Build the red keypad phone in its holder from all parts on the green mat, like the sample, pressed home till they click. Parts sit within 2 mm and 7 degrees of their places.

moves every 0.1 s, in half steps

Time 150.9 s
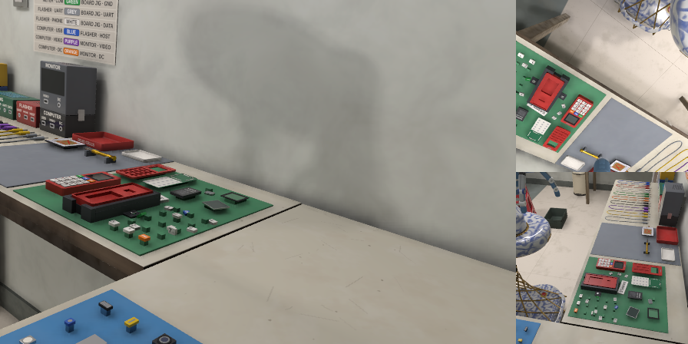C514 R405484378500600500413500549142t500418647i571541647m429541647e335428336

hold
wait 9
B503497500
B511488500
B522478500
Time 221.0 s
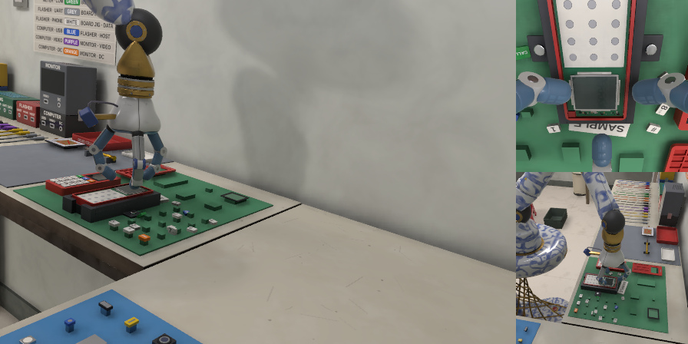C514 R451556431501600500457501590058t500463638i532518638m468519638e386447416

R501488574
R502492586i500500501
R503494592t500499501
R502496591500500500500t500501500e497538538
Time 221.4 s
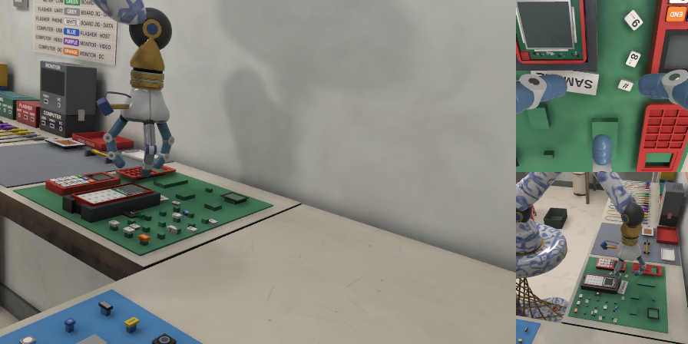C514 R451554449501600499457501590064t500460642i535520641m465520642e385452422

R500496591t500499500e498542540
R500498591t500500499
R502502586t500499500
R502502580
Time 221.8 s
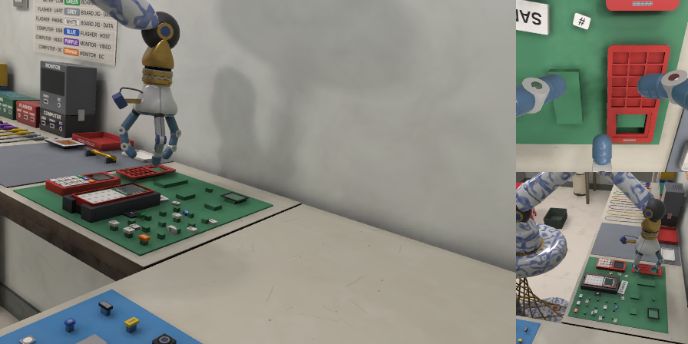C514 R451554468501600499457502590064t500460641i535520641m465520642e386461430

R502504566
R503504553
R502504536t500501500
R501504522
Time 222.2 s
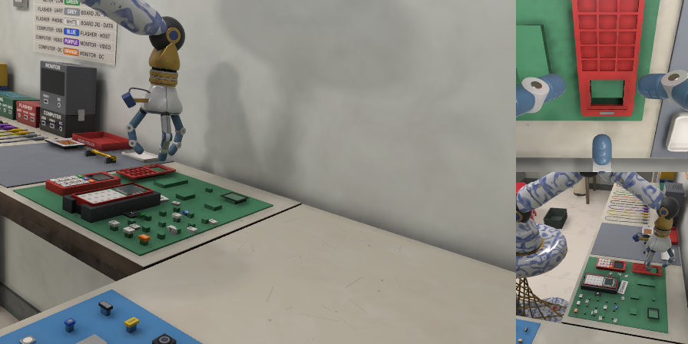C514 R452554480501600499457502590064t500460642i535520642m465520642e389468434

R499502509
hold
R500500500
hold
R500502500
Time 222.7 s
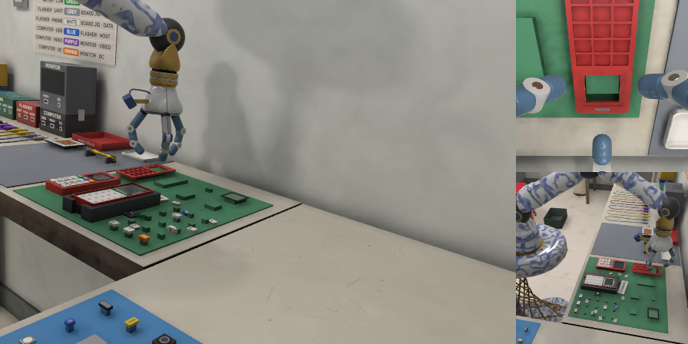C514 R451555482501600500457501590064t500460642i535520641m465520642e389469434

R502512499
R502524499
R500530500
R500528500
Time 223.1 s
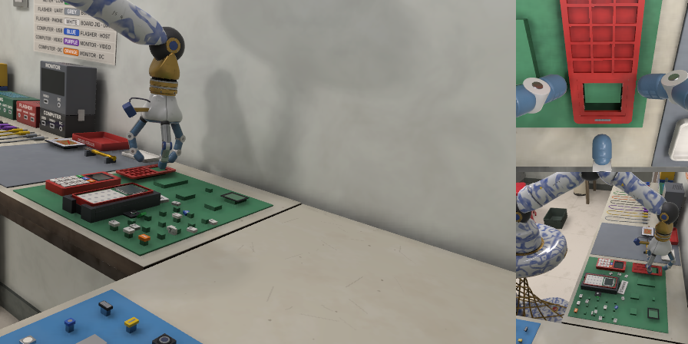C514 R452560482501600499457501590064t500460642i535520642m465520642e390471435

R500520500e494512507
R500512500
R500506500
hold
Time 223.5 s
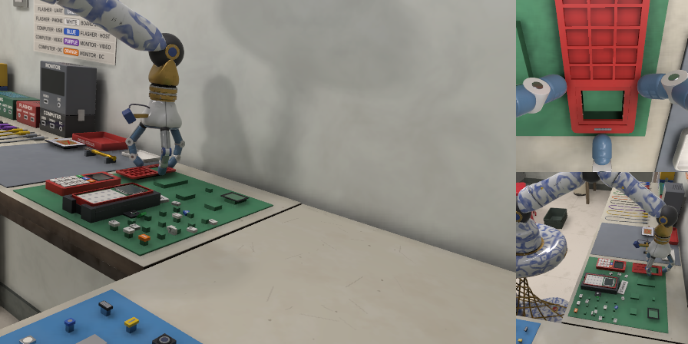C514 R452562482501600499457501590064t500460642i535520642m465520642e389473436

hold
Rt500503497i498499499m502499499
Rt500504499i495497499m505497499
Rt500507498i491495498m508495498
Ri492495498m508496498
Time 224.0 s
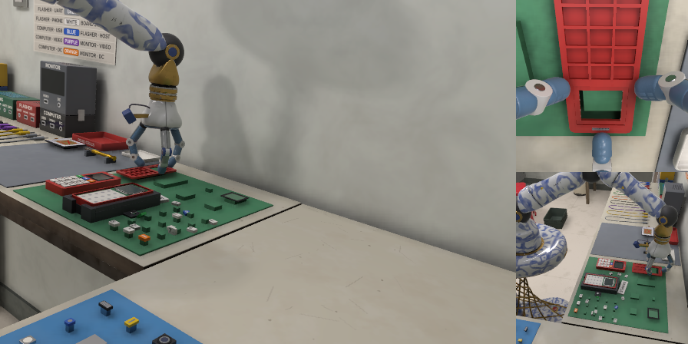C514 R452562482501600500457501590057t500464640i532518641m469518641e389473436

R500500500499500498500t500504499i494496498m505497498
Rt500505499i494496498
Rt500506498i493495497m505497498
Rt500507497i492494497m506496498
Rt500509496i491493496m508495497
hold
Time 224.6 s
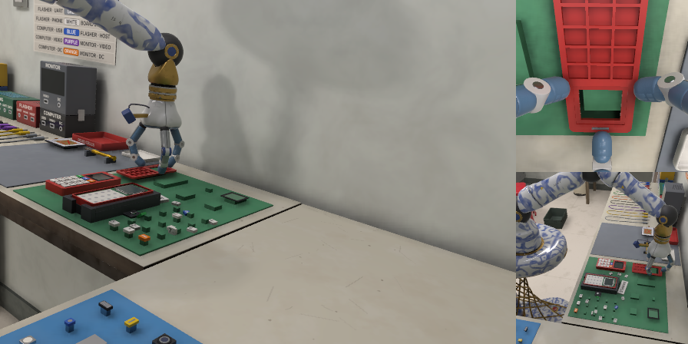C514 R452562482502600499457502590056t500463640i531519641m470517640e389473436

hold
R499494494
R500488485
R499482468
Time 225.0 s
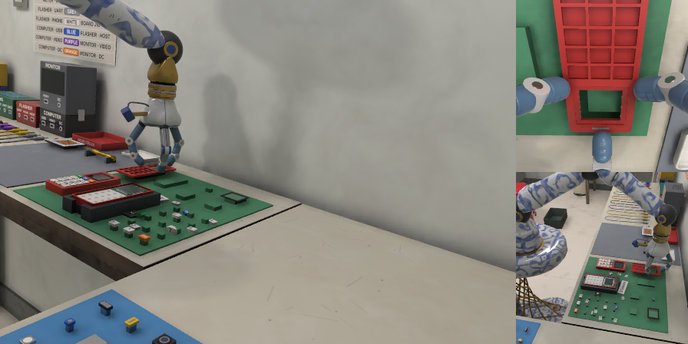C514 R452561480502600499457502590056t500463640i531519641m470518640e388471436

R498478451
R498474434
R498472418i492492496m507495497
R499472407
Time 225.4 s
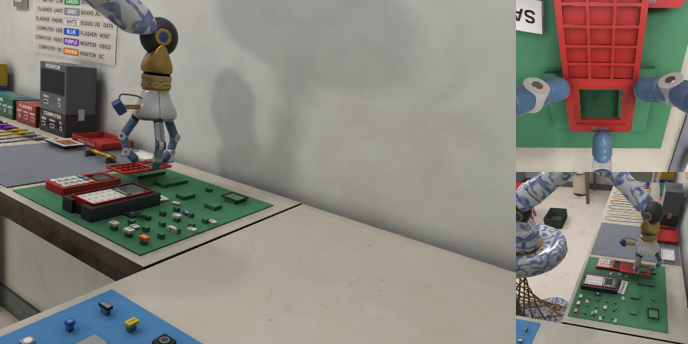C514 R451555464502600500457501590056t500463640i531519641m470518640e386461429

R500472402e487448460
R498474399e488452457
R497480401e492456456
R498488405e498462460
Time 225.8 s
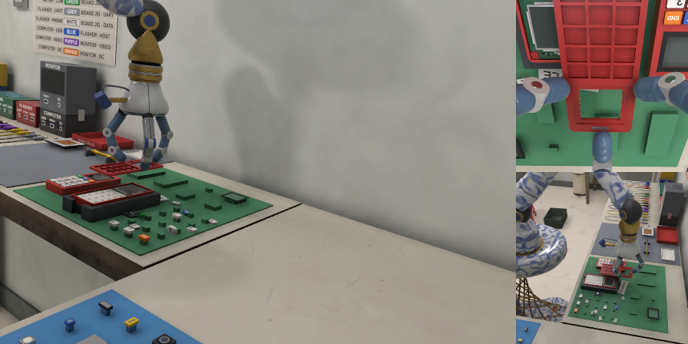C514 R451551443502600500457501590056t500463640i532519640m470517640e383449419

R499496411i492491496m506495498e502470464
R499508426e507482475
R501516445e510492487
R501516467498498501500e509498496
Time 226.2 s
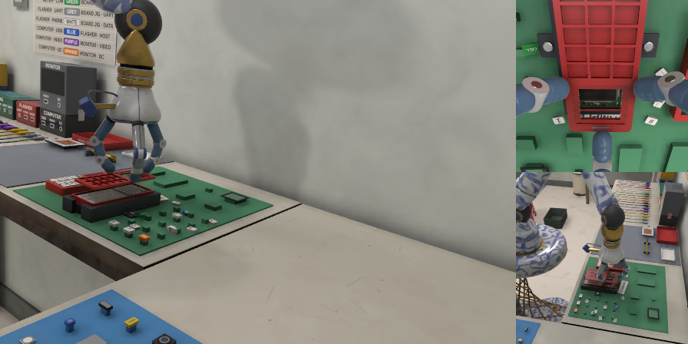C514 R451553429502600500457501590056t500463640i532518640m471517640e384444413

R499514483
R499508494
hold
hold
R501506502t500509497i493491496m504495498
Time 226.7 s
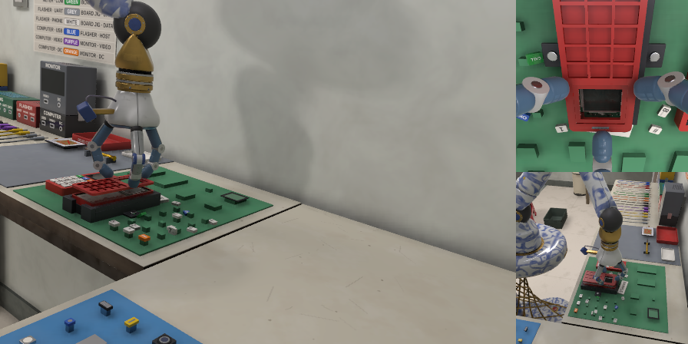C514 R451554427502600499456501590056t500463640i532518640m471517640e385444413

R499514503
R499514503
R500510500501500497500t500508497i493491497m503496499
R502506499
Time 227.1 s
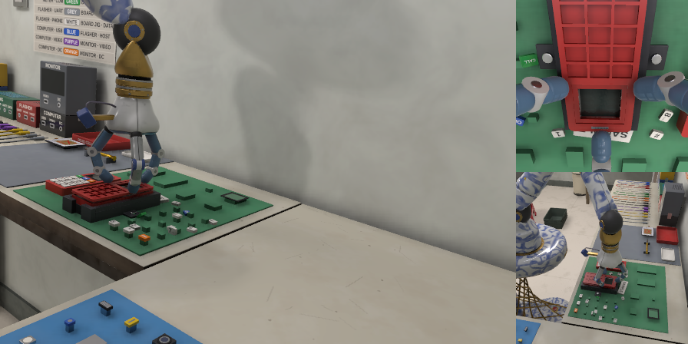C514 R451557428502600499456502590056t500463640i532518640m470516640e386445414

R500504500500500500500
Rt500510497i494491497m503498499
Rt500507498i495494498m502499500
Rt500502500i498498500m501500500
R500500500t500499501i500500501m499500501
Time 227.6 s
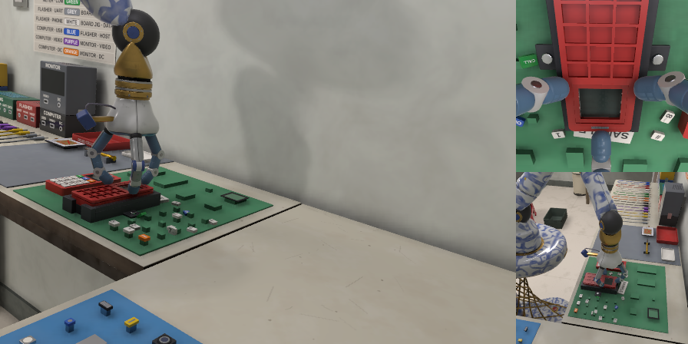C514 R451557428502600499456502590056t500463640i532518641m470516640e386446415

R500498500t500498502i501501502m499501502
R500496500t500499502i502501503m498501503
R500492500t500498502
R500490500t500501499i499500497m499502497
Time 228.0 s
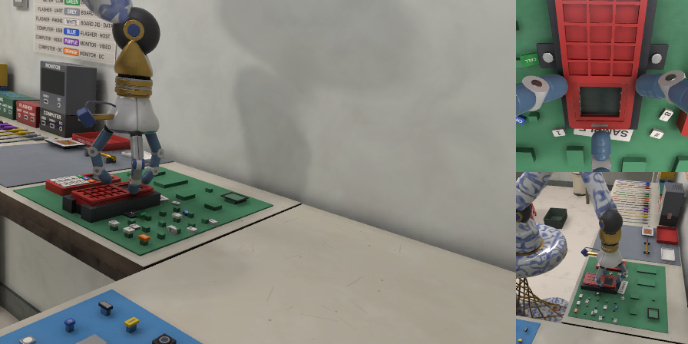C514 R451556428502600499456502590061t500461643i534519643m468517643e386445414

R498492496t500507494i494496489m504498490
R498496494t500513490i491495490m507497490
R494502492t500510492i491495493m508496493
R490506487i492495498m508496498
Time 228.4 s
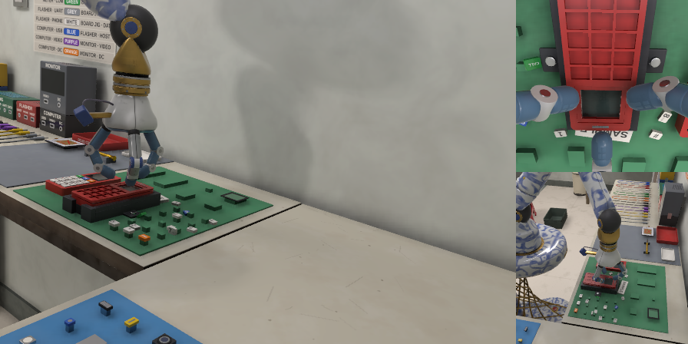C514 R450556426502600499456502590040t500473633i524514633m476514633e385444413

R488508483i495497500m505497500
R490508481t500502500i496498500m504498500
R489508479t500504500
R488508481t500500499i496498498m504498498
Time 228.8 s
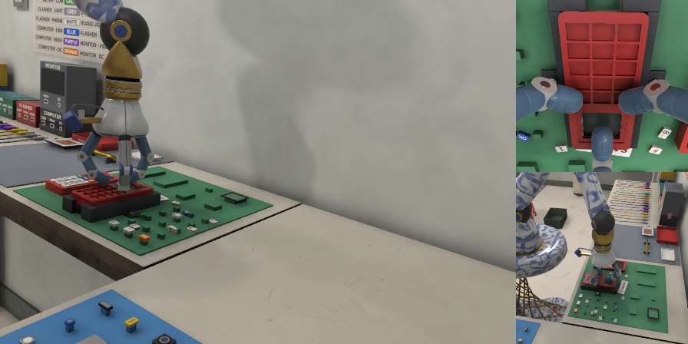C514 R447558422502600499456501590031t500475633i520511633m480512633e385443411

R488506483t500502500i499500500m501499500
R491502484499502503500t500501499i498499499m502499499
R493500488t500504499i496498498m503498498
R497500493t500501500i501500500m499500500
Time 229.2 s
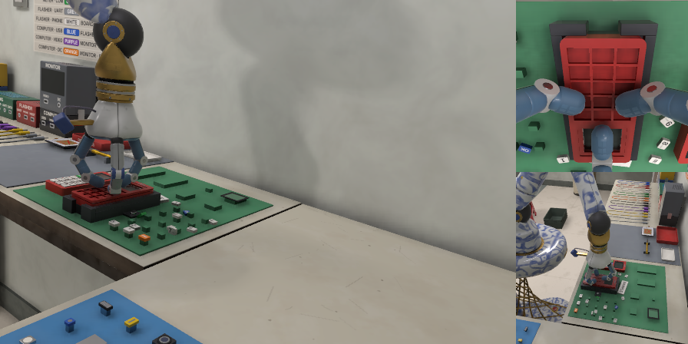C514 R446558419501600499457501590025t500477632i517510631m483510631e385442410

R498502496t500501501i502501501m498501501
R499506498
R500514500e500508511
R500518500e504512514
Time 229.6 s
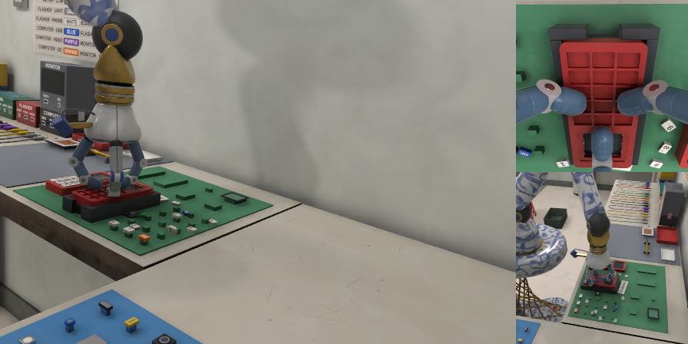C514 R446560419501600499457501590028t500478632i519511632m481511631e385442410

R500522500
R500528500m499500502
Rt500499502
Ri501500504
Rt500499503m499500504
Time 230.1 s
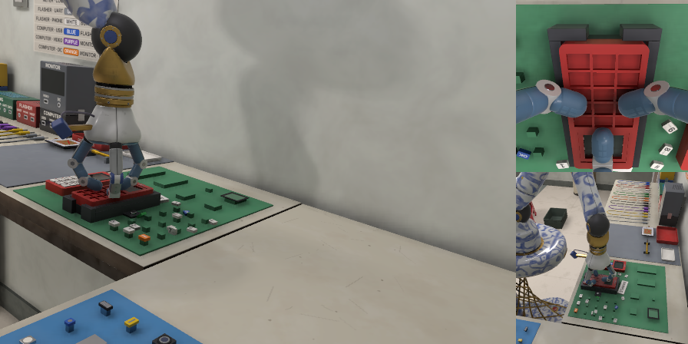C514 R446560419502600499457501590028t500478630i519512630m481512630e386443411

Rt500499504
R500522500i501500505m498500505
R500506500
R501490502t500493504i506502505m493502505
R509484507t500486504i513506505m487506505
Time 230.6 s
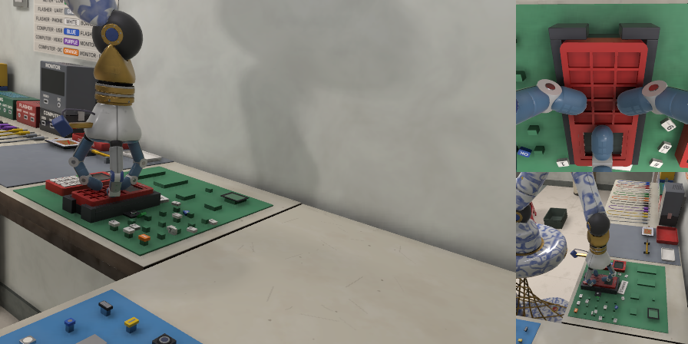C514 R446559419501600499457501590030t500477634i520511634m480512634e385442410

R521484513t500488501i512507502m488506502
R538488523t500495499i505504499m495504499
R554494529500498500500m500501497
R570496537502498499500i498499498e538536532
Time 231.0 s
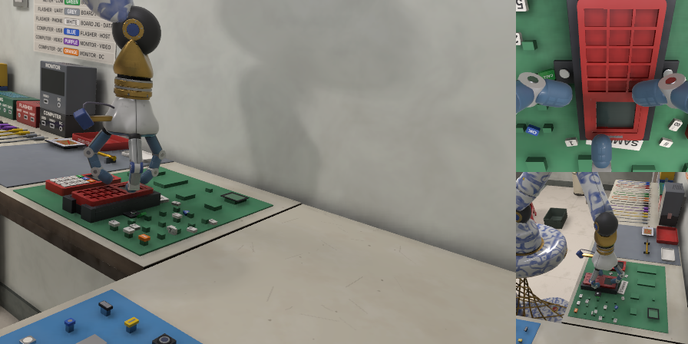C514 R453557424501600499457502590052t500466634i529517635m470517635e389445413

R581496546e545544535
R585498551e550548531
R586500548503498497500e554548525
R586500548e556552519
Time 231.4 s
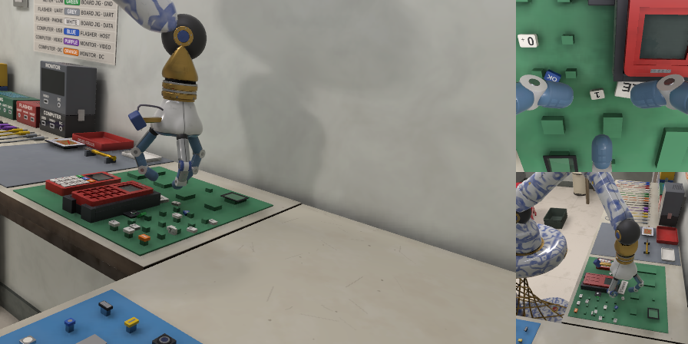C514 R471556434501600499456501590050t500467634i528516634m471516633e399456420

R586500548504498498500e561556515
R582502545
R575502542
R563504536503500497500
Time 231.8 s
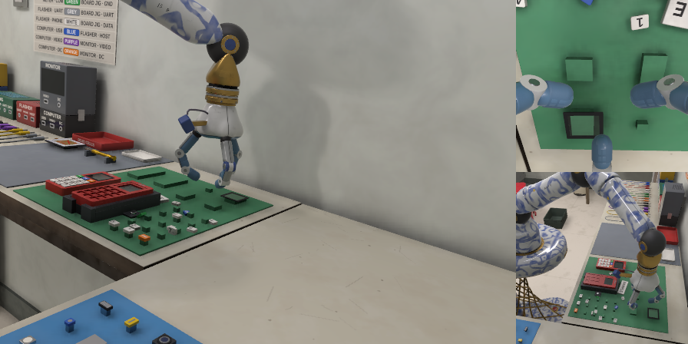C514 R488556444501600500455501589050t500467634i528516634m471516633e413469423

R551504528
R535504520
R521504513
R509502507
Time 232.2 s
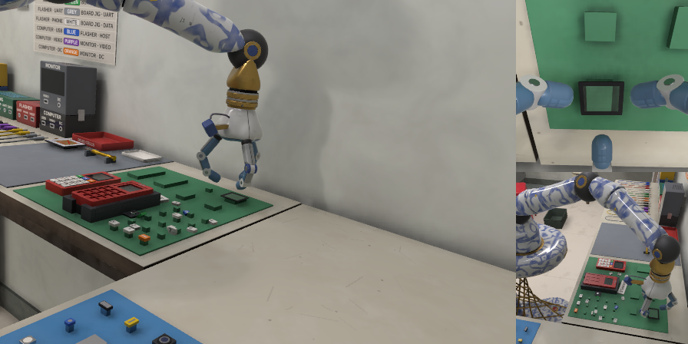C514 R496557448502600500455501589050t500467634i528516634m471516633e420476422

hold
hold
R502512499
R503526501
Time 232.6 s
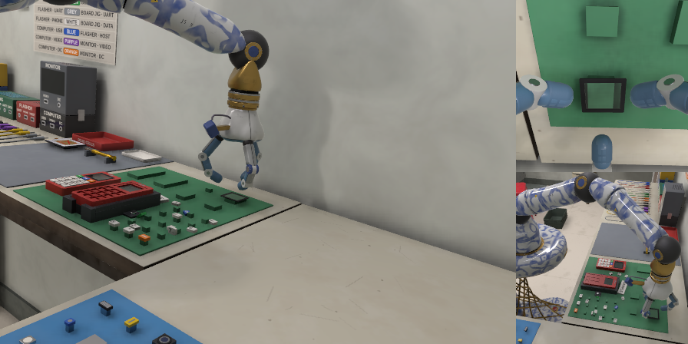C514 R497558449503600501455501589050t500467634i528516634m471516633e420477422

R503532501502500499500
R500530500
R500520500
R500512500
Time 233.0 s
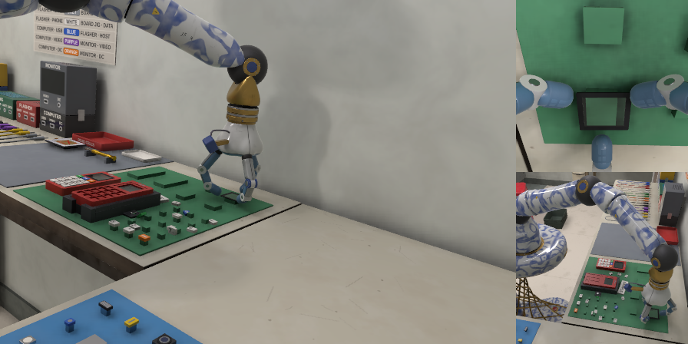C514 R497564449503600501455500589050t500467634i528516634m471516633e421479422

hold
hold
hold
Rt500503499m501500500
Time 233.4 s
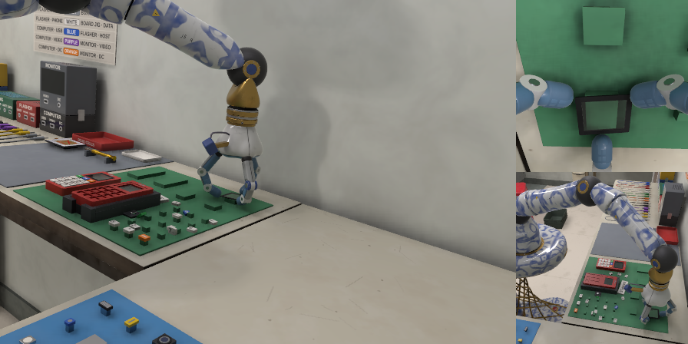C514 R497565449503600501455500589050t500467634i528516634m471516633e421479423

R500500500t500502501i497498499m504498499
Rt500500499i498499499m502499500
Rt500499500m501499499
Rt500502499i497498498m503498498
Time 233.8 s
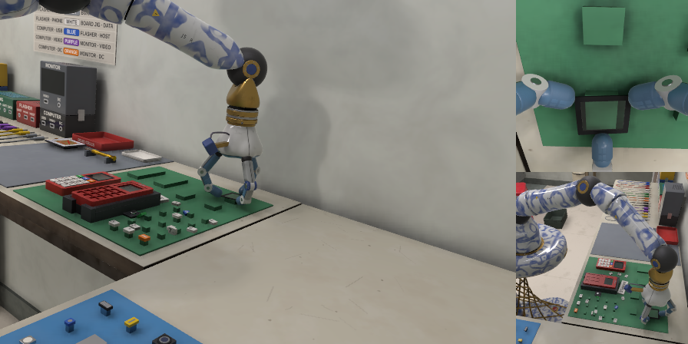C514 R497565449503600501455500589046t500468633i527515633m474515633e421479423

Ri496498499m504498498
Rt500504498i495497498m505497498
R500500500
hold
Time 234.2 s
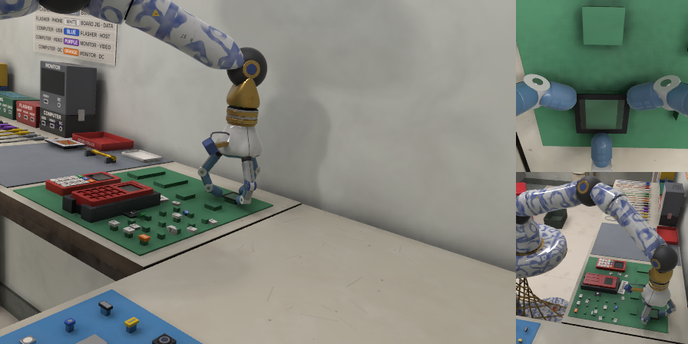C514 R497565449503600501455500589044t500470633i526515633m474515632e421479423

hold
R495496498i495498498
R487490495
R473486488e471472508
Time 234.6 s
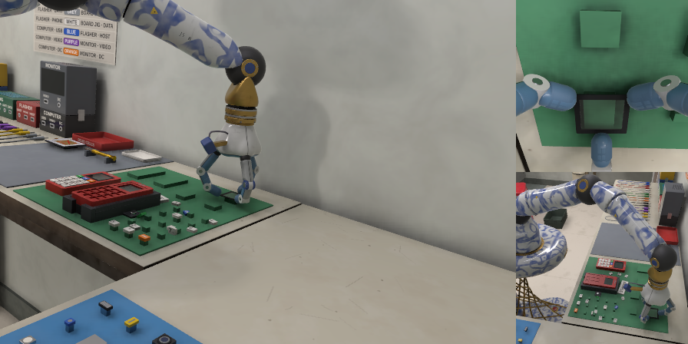C514 R496564448503600502455500589044t500470633i526515633m474515632e420478423

R459484481
R443484474498500501500
R429482467
R421482462497502503500
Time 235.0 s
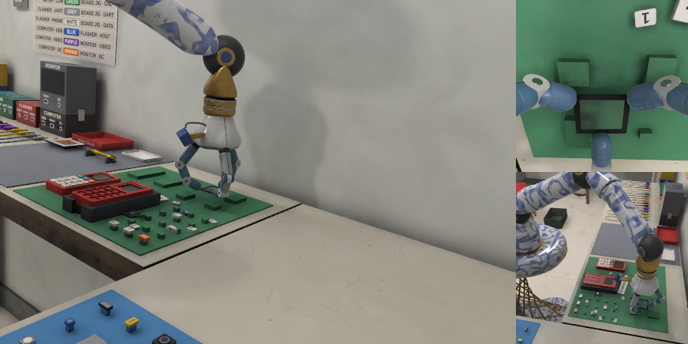C514 R484561443504600502455500589044t500470632i526515633m474515632e410467423

R415482460
R415484460496502502500e436444488
R415486460496502502500e437450486
R421488462497502503500e444454481
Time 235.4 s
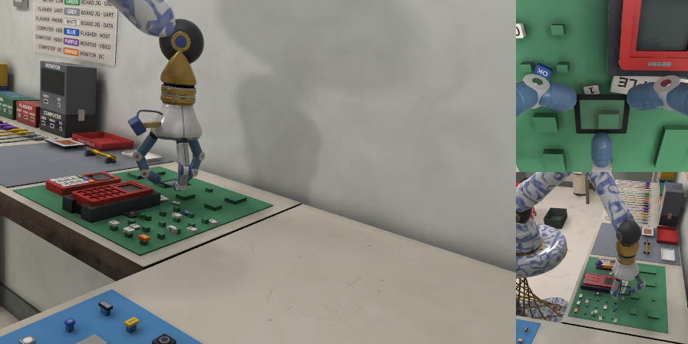C514 R466558434503600501457501590044t500470632i526515633m474515632e396454420

R429490465497502503500
R440492471
R452496479
R468500486t500502499m506498498
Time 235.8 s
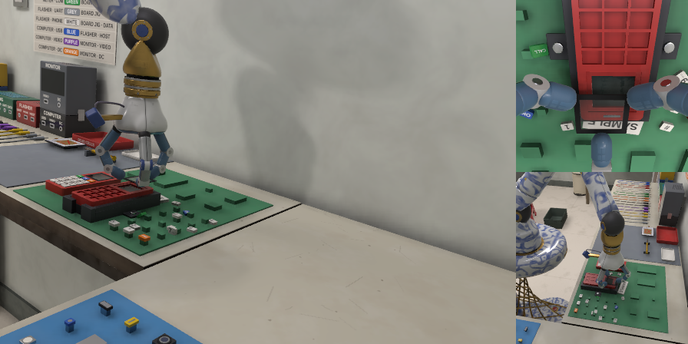C514 R453556428502600500457501590044t500470632i526515633m474515632e387446415

R481502491
hold
hold
hold
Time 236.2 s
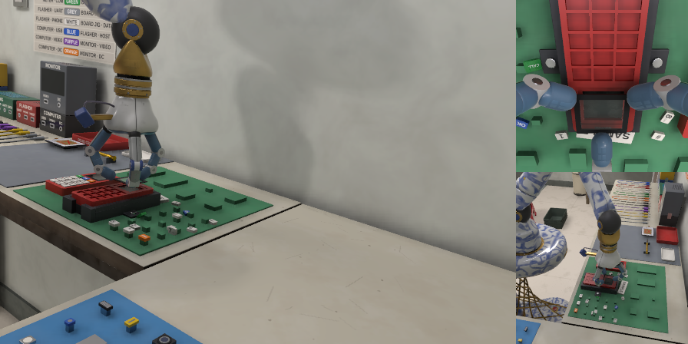C514 R451557426501600499457501590044t500470632i526515633m474515632e386445414

R498508501501500502500t500504499i492497496m508497496
R498514501503498503500i491497496
R498512501
R498508501t500505498m509496496
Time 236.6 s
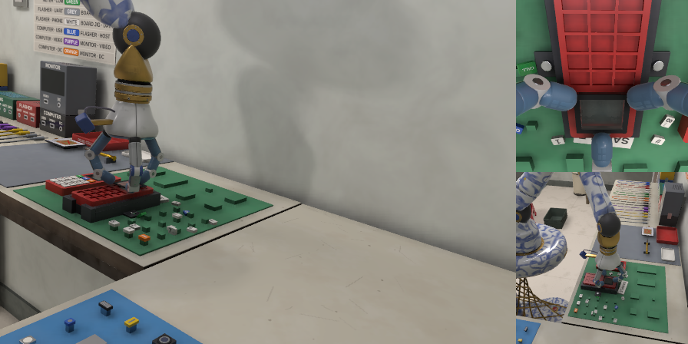C514 R450559427500600501456499590044t500470633i526515633m474515632e388445414

R500506500t500503499i493498497m507497497
Rt500502499i495499498m505498498
Rt500501500i499499500m502499500
R500496500t500499500i501500500m499500500
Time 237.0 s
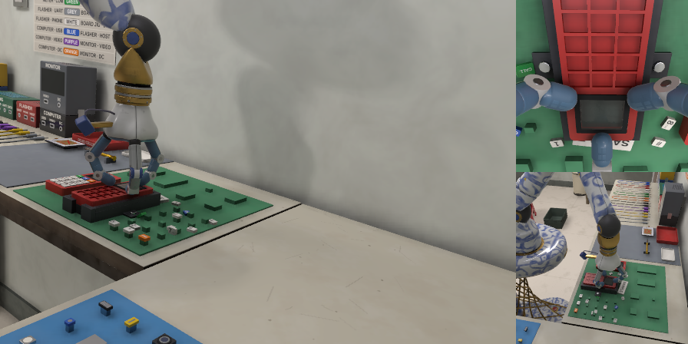C514 R450559427500600501456499590044t500470633i526515633m474515633e388446414

R500494500t500498500i502500500m499501500
R499494498t500497500i503501501m498501500
R500492500t500497501i503502502m497502502
R500490500t500502500i497499500m503498500
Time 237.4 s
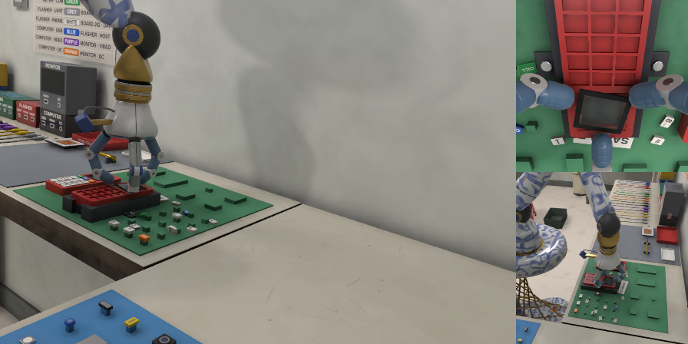C514 R450558427500600501457499590048t500468633i528516634m473516633e388445414

R500492500t500508500i491495499m506497500
Rt500502500i499500500m501499500
R500502500t500505498i495498497m505497497
R501506502t500503499i497499499m503498499
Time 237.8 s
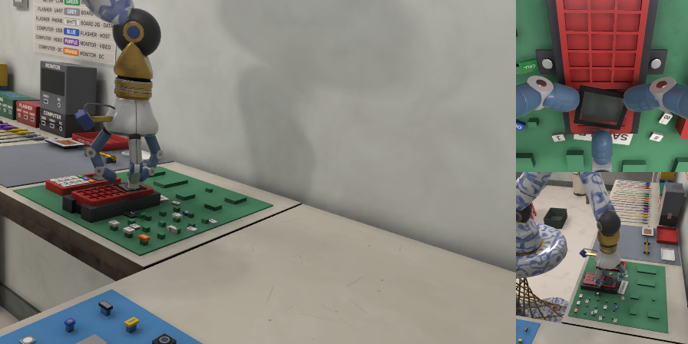C514 R450557427500600501457499590040t500472633i524514633m476514633e387445413

R501506502499502498500t500503499i498499499m502499499
R501502502497502499500t500503500i497498499m503499499
R500500500t500504498i495497497m505497497
Rt500505498i494496497m506496497
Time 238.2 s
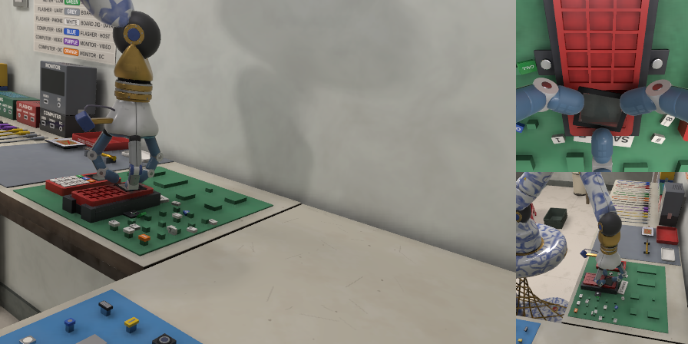C514 R450558427501600500457501590030t500477631i520512631m480512631e387446414

R502500499499500498500t500500501i500500502m500500502
Ri502501502m499501502
Rt500500501i499499501m501499501
Rt500500501i500500501m500500501
Ri500500501m499500501
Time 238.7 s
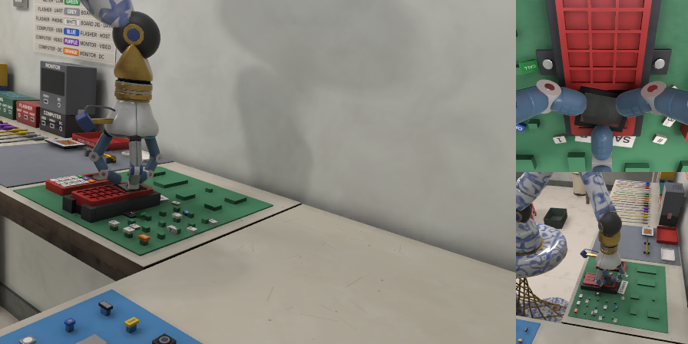C514 R451558427501600499457501590026t500478632i518510632m482510632e387446414

hold
R500500500500504500500
R501498502500524500500e492508512
R500498504500540500500
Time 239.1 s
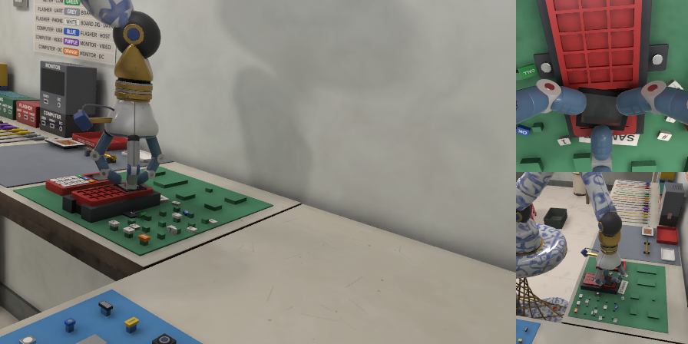C514 R451558427501600499468501595028t500478633i518511633m481511633e386446415

R502500504500530500500
R502506499
R501508497
R500506500
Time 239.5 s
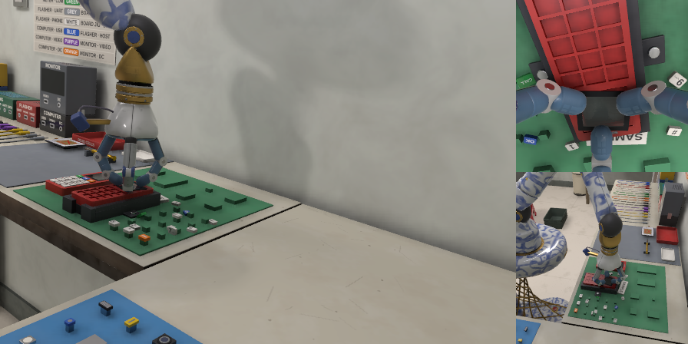C514 R451559427501600499477501597028t500478633i518511632m481511633e386448417

hold
R500502500500498500500
R500502500500488500500i501501500
R500502500500478500500t500501500m500501500
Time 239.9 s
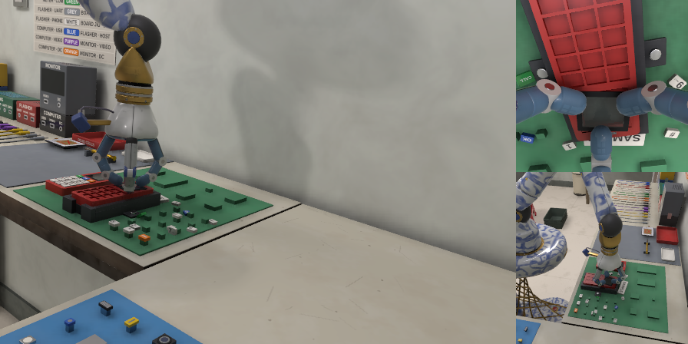C514 R451559427501600499471501596028t500478633i518511632m481510632e386447417

R500502500500472500500
R500500500500472500500
R500500500500482500500i501500501
Rm500501501
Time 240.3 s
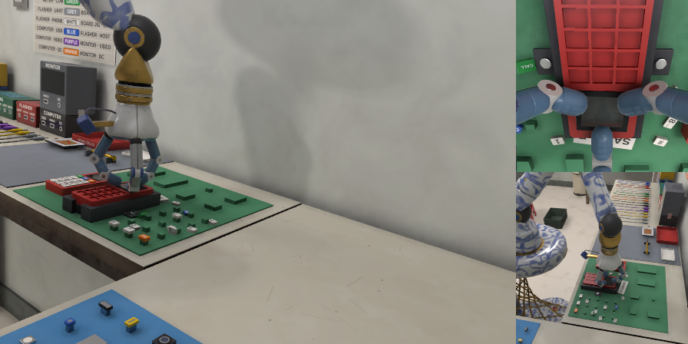C514 R451559427501600499456501590027t500479633i519511632m481511632e388446415

R500498500
R500496500
R499492498t500499500
R499490498m500499500
